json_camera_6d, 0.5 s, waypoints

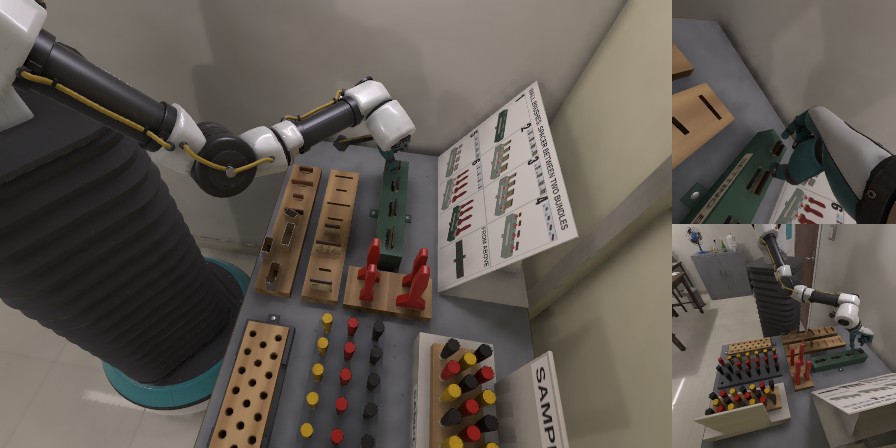R 136 -155 897, 28 54 79, -4 -82 57, 26, tips 15 18 125, 15 75 126, 6 43 73, -10 41 62, -22 41 56. Base. Camera 704, 3 -58 -81
{"arm": {"position": [0.136, -0.155, 0.897], "rotation": [-0.960, 0.191, 0.203, -0.042, -0.819, 0.573], "gripper": 0.026, "thumb": [0.015, 0.018, 0.125], "index": [0.015, 0.075, 0.126], "middle": [0.006, 0.043, 0.073], "ring": [-0.010, 0.041, 0.062], "little": [-0.022, 0.041, 0.056]}, "base": [0.000, 0.000, 0.000]}

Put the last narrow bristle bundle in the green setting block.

{"arm": {"position": [0.057, -0.079, 0.836], "rotation": [-0.738, 0.668, -0.091, -0.638, -0.648, 0.416], "gripper": 0.026, "thumb": [0.015, 0.018, 0.125], "index": [0.015, 0.076, 0.126], "middle": [0.006, 0.043, 0.073], "ring": [-0.010, 0.040, 0.066], "little": [-0.021, 0.039, 0.060]}, "base": [0.000, 0.000, 0.000]}
